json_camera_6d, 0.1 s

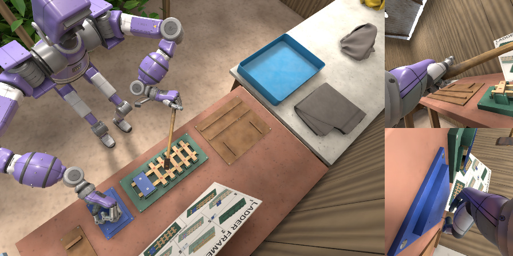R -320 368 836, 8 100 -1, 99 -8 11, 6, tips 18 32 106, 18 64 108, 6 43 74, -10 40 66. L -46 -73 1008, 62 66 42, -75 33 58, 0, tips 64 -96 79, 22 -37 62, 5 -41 52, -12 -41 47. Base. Camera 1770, 8 -42 -90
{"right": {"position": [-0.320, 0.368, 0.836], "rotation": [-0.111, 0.018, 0.994, 0.991, -0.076, 0.112], "gripper": 0.006, "thumb": [0.018, 0.032, 0.106], "index": [0.018, 0.064, 0.108], "middle": [0.006, 0.043, 0.074], "ring": [-0.010, 0.040, 0.066]}, "left": {"position": [-0.046, -0.073, 1.008], "rotation": [-0.245, 0.677, -0.694, -0.746, 0.326, 0.581], "gripper": 0.000, "thumb": [0.064, -0.096, 0.079], "index": [0.022, -0.037, 0.062], "middle": [0.005, -0.041, 0.052], "ring": [-0.012, -0.041, 0.047]}, "base": [0.000, 0.000, 0.000]}

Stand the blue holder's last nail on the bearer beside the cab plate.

{"right": {"position": [-0.319, 0.381, 0.836], "rotation": [-0.112, 0.018, 0.994, 0.991, -0.077, 0.113], "gripper": 0.006, "thumb": [0.017, 0.032, 0.106], "index": [0.018, 0.064, 0.109], "middle": [0.006, 0.043, 0.074], "ring": [-0.010, 0.040, 0.066]}, "left": {"position": [-0.046, -0.074, 1.007], "rotation": [-0.242, 0.664, -0.708, -0.749, 0.336, 0.571], "gripper": 0.000, "thumb": [0.064, -0.096, 0.079], "index": [0.022, -0.039, 0.058], "middle": [0.005, -0.045, 0.052], "ring": [-0.012, -0.042, 0.046]}, "base": [0.000, 0.000, 0.000]}
